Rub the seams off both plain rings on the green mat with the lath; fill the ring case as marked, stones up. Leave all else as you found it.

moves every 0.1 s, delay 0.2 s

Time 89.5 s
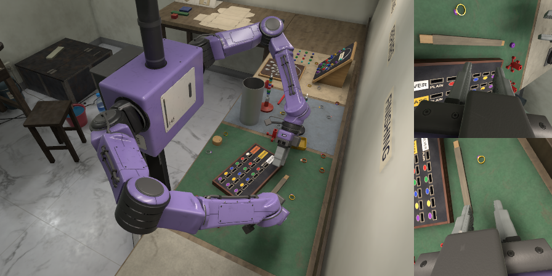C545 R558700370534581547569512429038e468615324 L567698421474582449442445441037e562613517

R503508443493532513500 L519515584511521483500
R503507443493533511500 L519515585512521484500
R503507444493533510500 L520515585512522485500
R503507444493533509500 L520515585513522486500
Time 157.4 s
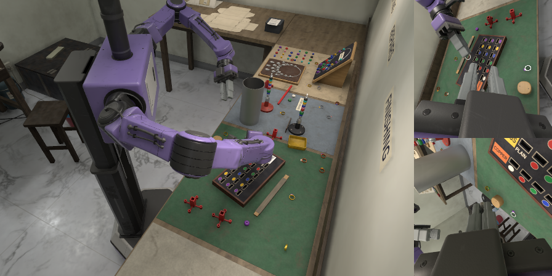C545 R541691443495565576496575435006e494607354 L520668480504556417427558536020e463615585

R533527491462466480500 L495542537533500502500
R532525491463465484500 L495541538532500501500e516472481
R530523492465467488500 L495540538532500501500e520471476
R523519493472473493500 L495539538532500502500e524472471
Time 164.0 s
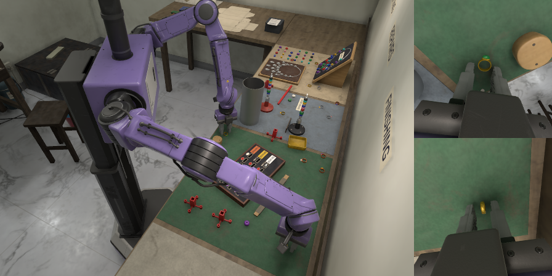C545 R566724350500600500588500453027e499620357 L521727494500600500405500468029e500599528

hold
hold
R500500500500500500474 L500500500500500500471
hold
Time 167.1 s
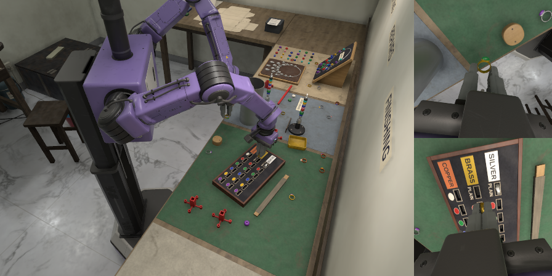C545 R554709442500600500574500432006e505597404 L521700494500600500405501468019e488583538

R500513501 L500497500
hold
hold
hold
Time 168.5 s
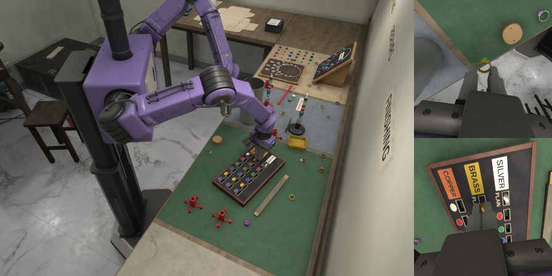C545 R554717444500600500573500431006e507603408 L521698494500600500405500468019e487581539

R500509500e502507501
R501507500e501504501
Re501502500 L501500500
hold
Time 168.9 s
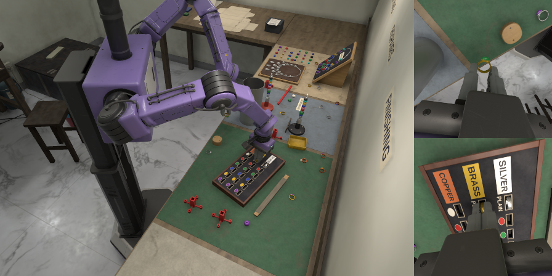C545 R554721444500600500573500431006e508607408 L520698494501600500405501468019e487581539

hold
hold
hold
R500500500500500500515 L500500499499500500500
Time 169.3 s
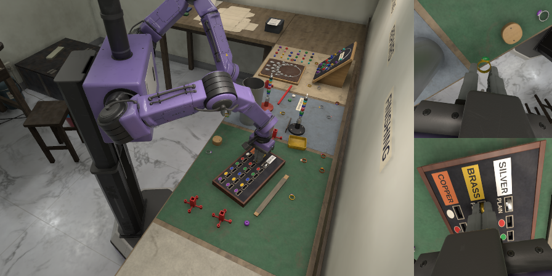C545 R554722444500600500573500431006e508607408 L521698494500600500405501468019e487581539

R500499500 L500500497498501500500
R500495500 L501501492494502499500
R499488500 L502502486490504499500
R499478501 L503503480485505499500
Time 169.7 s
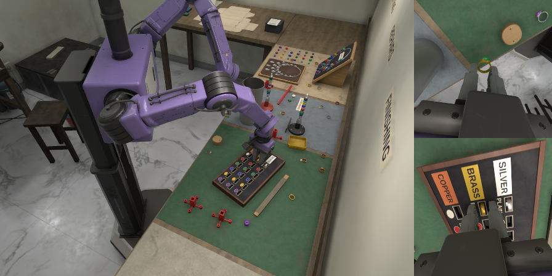C545 R554722444500600500573500431021e508607408 L521698493500600499405500469019e487581539

R497470502502502500500 L504503476481506498500e503524531
R490467505507507501500 L504503473479507498500e503529534
R482469508514514502500 L504502472478507497500e502532534
R470471513522522505500 L504502472478507496500e501533532
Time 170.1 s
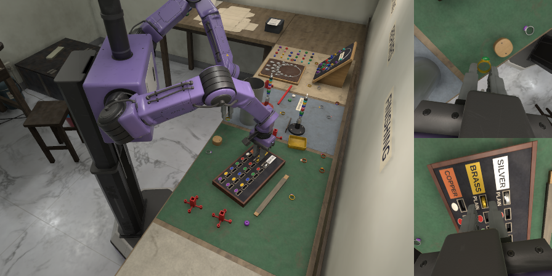C545 R554715444500600501572501431021e507602407 L522700486501598482403496475019e488586545

R460471517530529509500 L504502471478507496500e501537530
R453470520535533513500 L504501471478507495500e500540529
R451469521537534517500 L505501472478507495500
R454469520535532519500 L505501473478506495500
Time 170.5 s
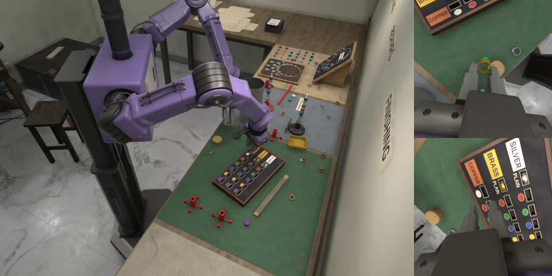C545 R544705449498596527552524418021e503593395 L523700477502591458401495484019e489597556

R459472519531527519500 L504501475479505495500
R469481517524519516500 L503501479482504495500
R479492515516512511500 L503500484486503496500
R489503514509506506500 L502500490491502497500
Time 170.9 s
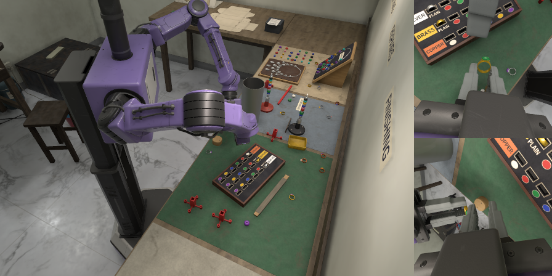C545 R529695455497578562514562423021e499595371 L524701468503578437400497493019e489611564

R495510515504503503500
R498511513
R499509510
hold
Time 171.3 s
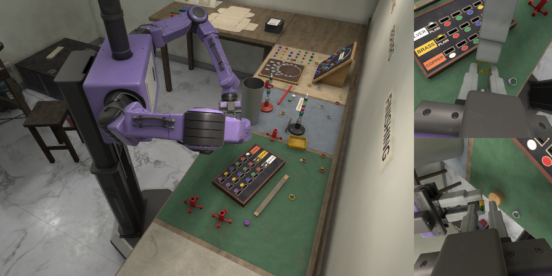C545 R525696460497571570503570429021e499602364 L525701465504571430400500495019e488620567

hold
hold
R500500500500500500480
hold
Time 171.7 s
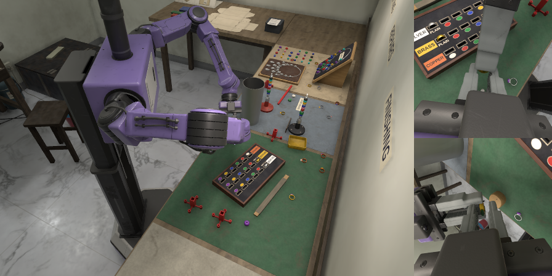C545 R525698462496571570503570429021e500603366 L525701465504571430400500495019e488620567

hold
hold
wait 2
L500499500500500500518
hold
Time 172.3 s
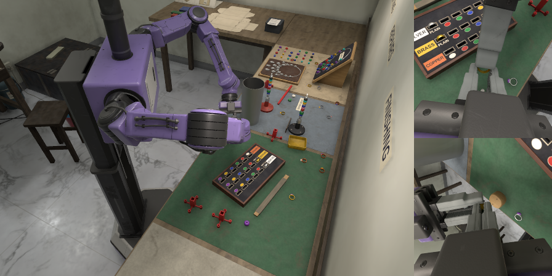C545 R525698462496571570503571429006e500604366 L525701464504571430400500495019e488620567

hold
L500500500
R500498498 L500500503
R500494494 L499500509
R500491490 L497498516
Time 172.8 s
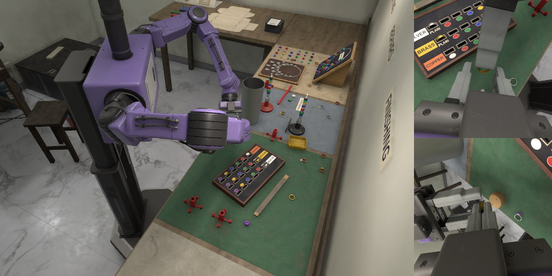C545 R525698462496571570503570429006e500603366 L525701465504571430400500495037e488620567

R501491488499499499500 L493496521501499501500
R503495487496497497500 L486489528504498502500
R505500487493495495500 L478482537507496504500
R508505486490493493500 L473476547510494506500e460471527
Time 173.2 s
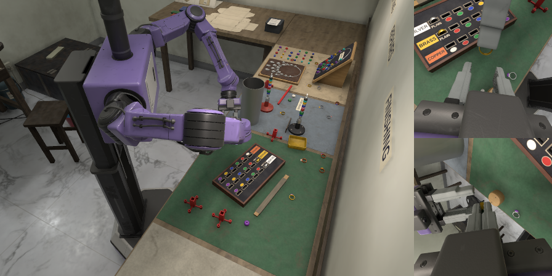C545 R525695459496571570504570429006e498602364 L524700470504571430400499494037e485620570

R509508485488491492500 L471474556512492508500e450474530
R510509484486489491500 L474475562514491509500e445482530
R511509483486488491500 L480479565515490509500
R511510482485488491500 L488484566515490508500
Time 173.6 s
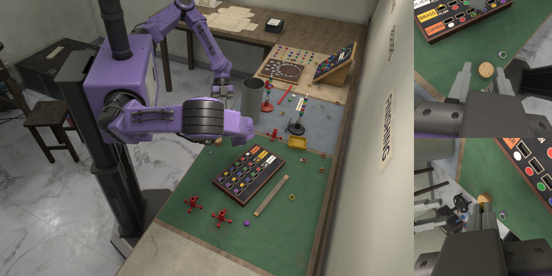C545 R528697454497579561515561422006e498597367 L516692486504579439401494487037e473612579

R511510482486488491500 L497490567515490508500
R511510481485487492500 L506496568515489507500
R511509482485487493500 L515502569516489507500
R511509481485487494500 L525507570516488506500e495499501
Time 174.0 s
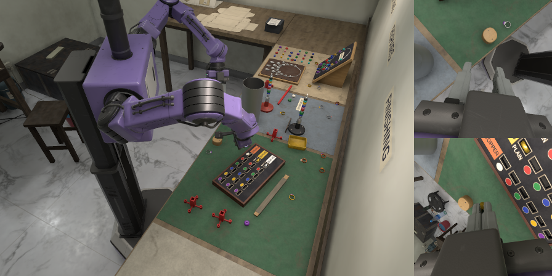C545 R531700448498588547532546417006e498591375 L512687508503588453404489474037e455610588

R511509482486487494500 L534513571516488506500e509493496
R512509481486487494500 L542519572516488506500e523488490
R511509482485486495500 L551524573516488505500e537487484
R511509481485486496500 L561529573516488504500
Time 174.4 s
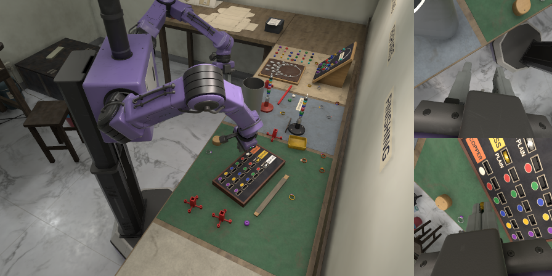C545 R535703442498595532548529417006e499587384 L521690530502595469409488459037e451611589

R511508482485486497500 L570535574516488503500
R511508482486486497500 L575539571516488502500
R510508482486487497500 L578541567515489501500
R509508484488488498500 L569539554513491500500
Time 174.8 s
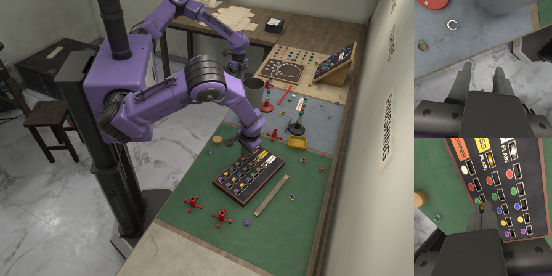C545 R538706436499599515562513422006e499587391 L541700555499599485417491446037e465607582

R507507488490491499500 L553534538509494499500
R504509492494494500500e504507508 L534530522506496498500
R502513496496497499500e506510505 L518527511
R500515498e506511503 L508523504
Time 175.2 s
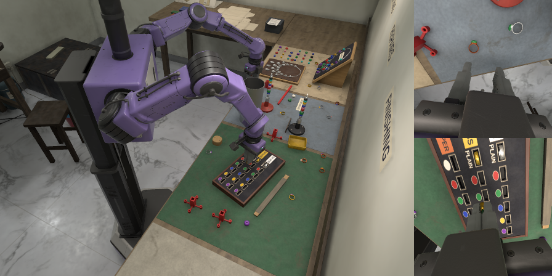C545 R542709431500600502571502430006e500587398 L562712572498600498422497437037e487617568

R499514499e505509503 L503517501
R500509500500500500500e503506502 L501511500
Re502503501
hold
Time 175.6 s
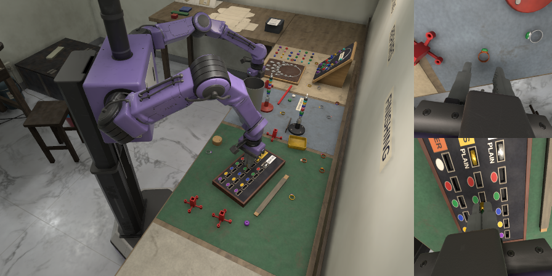C545 R542713430500600499573499431006e502591399 L565719573500600500423500436037e491625563

L500500500
hold
hold
R500501500 L500500500500499500492
R500503500501500500500 L500501500500498500500
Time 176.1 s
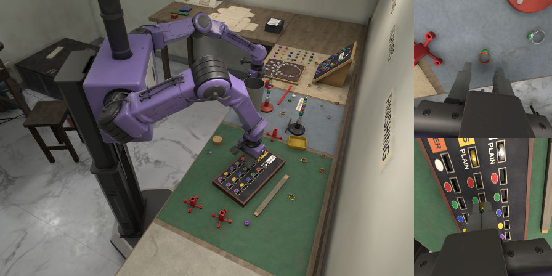C545 R542714430500600499573500431006e503591400 L565720574500600500423500436037e491626563

R500507500 L500504499500497500500
R500511500 L499507499500496500500
R500515500 L499513499
R500517500 L500517500
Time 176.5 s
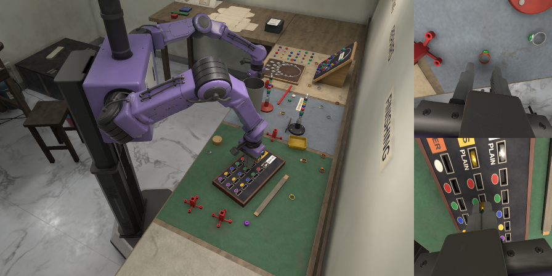C545 R542715430500600500573500431006e503592400 L565721573500600500425500434029e492626563

R500515500 L500519500
R500512500 L500516500
R500508500 L500511500
hold
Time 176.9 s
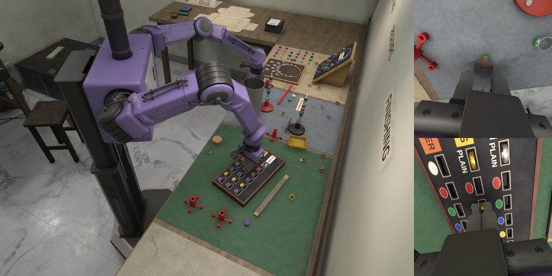C545 R542720431500600500573500431006e505596401 L565726573500600500426500433029e492629561

hold
hold
L500500500500500500470
hold
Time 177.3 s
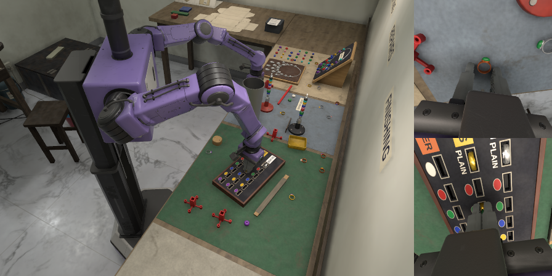C545 R542722431500600500573500431006e505597401 L565728573500600500426500433029e493632560

hold
hold
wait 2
R500500499500500500515 L500497500
L500491500
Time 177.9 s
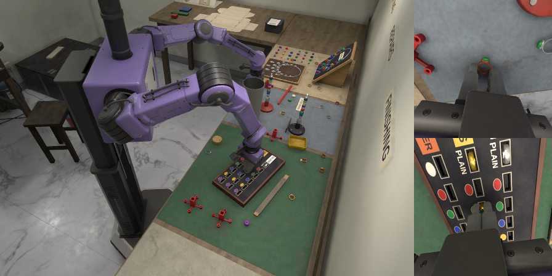C545 R542722431500600500573500431006e505597401 L565728573500600500426500433019e493632560

R500495500 L500476500e495484510
R499488500 L500460500
R499477501 L500441499
R499468503501501500500 L499428499
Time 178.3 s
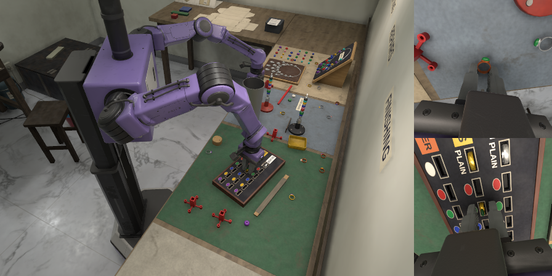C545 R542721430500600500573500431021e505597401 L565724573500600500426500433019e492630561

R500461512504504501500 L499420499
R499458523509508501500 L498417499e483459511
R499453537514513502500 L497416495498501501500
R499448549518517503500 L495418488496503501500
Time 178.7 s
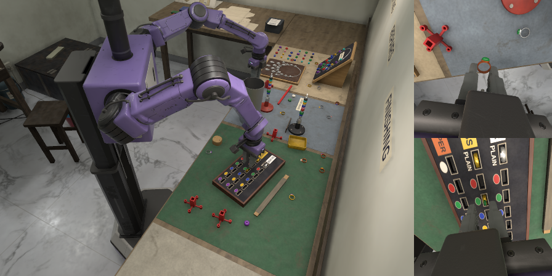C545 R542711433500600503571502430021e502591399 L565701573501600500426501433019e488616566

R499443558520520505500 L490426470490508500500
R499440562522521507500 L484437451485514499500
R499439563523521508500 L478454431479519497500
R500438563523521509500 L474468418475522495500e473497520
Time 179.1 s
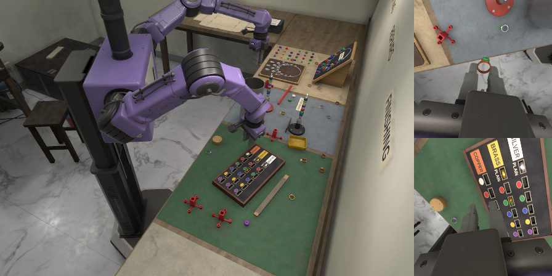C545 R542694449499597522556519419021e498584394 L563675568501600494423497437019e481603569

R499437564523521511500 L472479411473523493500
R500437564523520512500 L471485408472523491500
R500438562523519513500 L470487408471523489500
R499442558522517514500 L470487409471522487500
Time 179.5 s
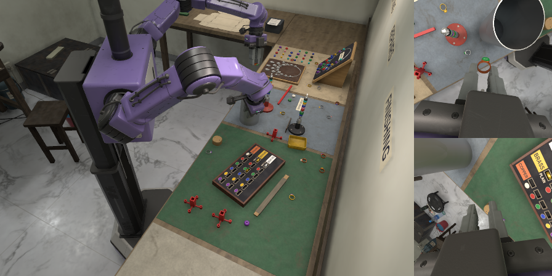C545 R541673470498588547532545417021e495581391 L555664541502595468410488459019e473600575

R499452549518514512500 L472488415473520486500
R499465540514510510500 L476489426477517487500
R499483530509506506500 L482492445483512490500
R500498523 L488494464488508493500e500512504
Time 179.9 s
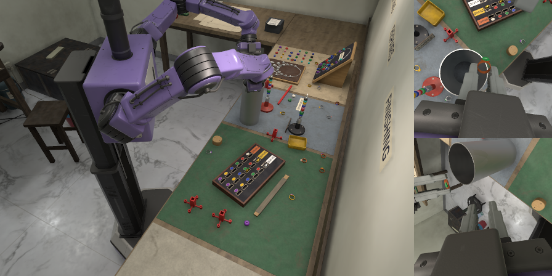C545 R541655488497575566509566426021e495581391 L545660512503580440401493486019e468604580

R500508518 L494497481
R499511514
R499509510
hold
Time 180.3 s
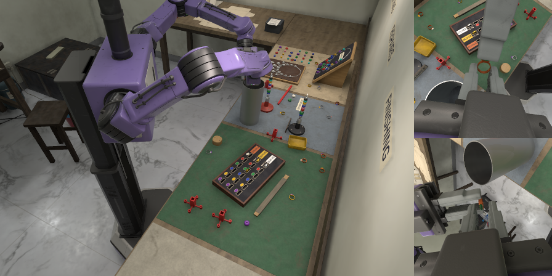C545 R541654496496571571504571429021e497582394 L541658501503571430400500495019e467608581

hold
R500500500500500500480
hold
hold
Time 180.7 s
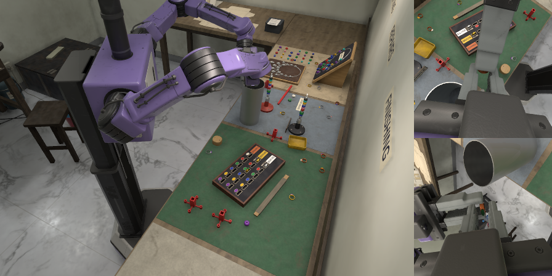C545 R541655498497571571504571429018e498584396 L541658500503571430400500495019e468608581

hold
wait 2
R500500499 L500500500500500500518
hold
hold
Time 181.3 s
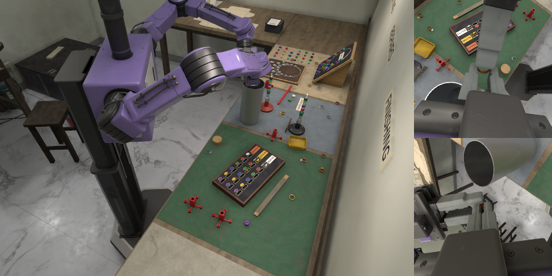C545 R541655498496571571504571429006e498584396 L541658500503571430400500495019e468608581

hold
R500498498 L499499503
R500494494 L499499508
R500493488 L500500515501501499500
R499496484498499498500 L502501520503503498500
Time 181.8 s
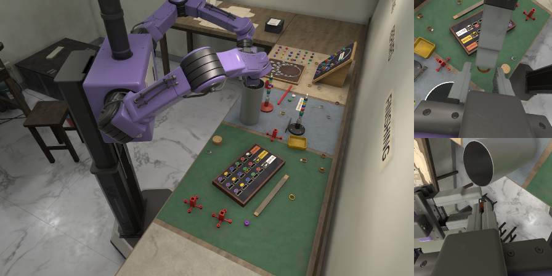C545 R541655498496571571504571429006e498584396 L541658501503571429400500495037e467608582

R498507478495496496500 L506504527509507495500
R497522470490492493500 L511506534516513492500
R496536461486489490500 L517509543522519489500
R495547453482486489500e497497497 L522511551527524487500
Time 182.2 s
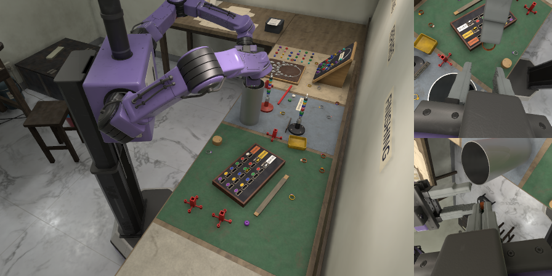C545 R541654493497572569506569428006e496582393 L542659507503573432400502498037e466608582

R494552449480484488500 L524512557530528487500
R494553446479482488500 L525512560531531489500
R493554446478481489500 L525518560531531492500
R493554445478480490500 L523527557529530494500
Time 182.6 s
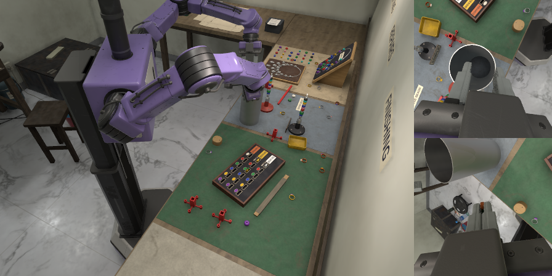C545 R539668479497584555524554419006e495581392 L548662522500589454404513525037e470605579

R493554445478480491500 L520541548525526497500e522511486
R493554445478480493500 L515556536519520498500
R493552446478480494500 L509568523512513500500
R493550448479480496500 L504575512
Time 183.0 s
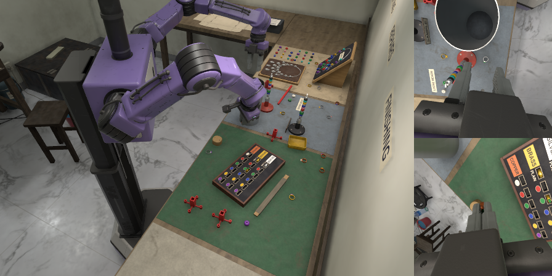C545 R537686461498595532548529417006e495580395 L556670541497599485420506559037e478605573

R495543455482483497500 L501578505
R496535464486486498500 L500579501e512533494
R497527476490491498500 L500574499e511534493
R498523487 L499566499
